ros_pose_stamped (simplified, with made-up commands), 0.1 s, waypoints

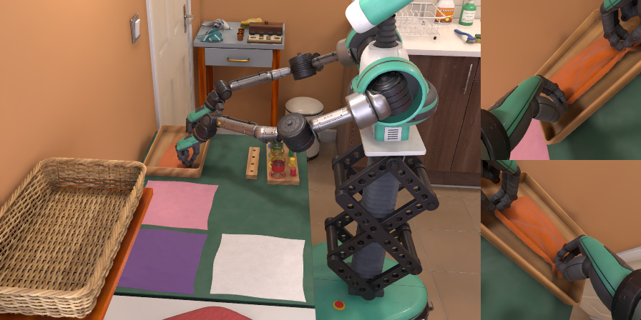R 675 -170 810, 1 0 -100, 98 20 1, 0, tips 17 48 121, 24 57 125, 3 51 122, -10 43 57, -22 42 51. L 673 18 807, 0 -1 -100, -98 19 0, 0, tips 20 -42 122, 23 -57 124, 7 -46 124, -10 -42 57, -22 -42 52. Base. Camera 336 1587 1782, 8 -85 -52, -100 -10 1
right_pose: {position: {x: 0.6753, y: -0.1701, z: 0.8095}, orientation: {x: 0.633, y: 0.774, z: 0.005, w: 0.003}}
right_gripper: {position: 0.0000}
right_thumb: {thumb_x: 0.0169, thumb_y: 0.0476, thumb_z: 0.1207}
right_index: {index_x: 0.0238, index_y: 0.0567, index_z: 0.1249}
right_middle: {middle_x: 0.0034, middle_y: 0.0506, middle_z: 0.1224}
right_ring: {ring_x: -0.0101, ring_y: 0.0432, ring_z: 0.0567}
right_little: {little_x: -0.0220, little_y: 0.0421, little_z: 0.0513}
left_pose: {position: {x: 0.6735, y: 0.0180, z: 0.8074}, orientation: {x: 0.635, y: -0.773, z: 0.003, w: 0.002}}
left_gripper: {position: 0.0000}
left_thumb: {thumb_x: 0.0196, thumb_y: -0.0423, thumb_z: 0.1221}
left_index: {index_x: 0.0230, index_y: -0.0568, index_z: 0.1240}
left_middle: {middle_x: 0.0070, middle_y: -0.0464, middle_z: 0.1239}
left_ring: {ring_x: -0.0103, ring_y: -0.0423, ring_z: 0.0571}
left_little: {little_x: -0.0220, little_y: -0.0419, little_z: 0.0515}
base: {forward: 0.0000, left: 0.0000, turn_left: 0.000}

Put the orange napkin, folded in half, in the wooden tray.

right_pose: {position: {x: 0.6753, y: -0.1703, z: 0.8094}, orientation: {x: 0.633, y: 0.774, z: 0.008, w: 0.008}}
right_gripper: {position: 0.0149}
right_thumb: {thumb_x: 0.0149, thumb_y: 0.0296, thumb_z: 0.1247}
right_index: {index_x: 0.0238, index_y: 0.0637, index_z: 0.1259}
right_middle: {middle_x: 0.0054, middle_y: 0.0646, middle_z: 0.1254}
right_ring: {ring_x: -0.0101, ring_y: 0.0392, ring_z: 0.0637}
right_little: {little_x: -0.0210, little_y: 0.0391, little_z: 0.0583}
left_pose: {position: {x: 0.6738, y: 0.0186, z: 0.8076}, orientation: {x: 0.635, y: -0.773, z: 0.003, w: 0.002}}
left_gripper: {position: 0.0159}
left_thumb: {thumb_x: 0.0146, thumb_y: -0.0293, thumb_z: 0.1241}
left_index: {index_x: 0.0240, index_y: -0.0638, index_z: 0.1249}
left_middle: {middle_x: 0.0060, middle_y: -0.0614, middle_z: 0.1249}
left_ring: {ring_x: -0.0104, ring_y: -0.0407, ring_z: 0.0640}
left_little: {little_x: -0.0210, little_y: -0.0379, little_z: 0.0575}
base: {forward: 0.0002, left: -0.0005, turn_left: 0.000}
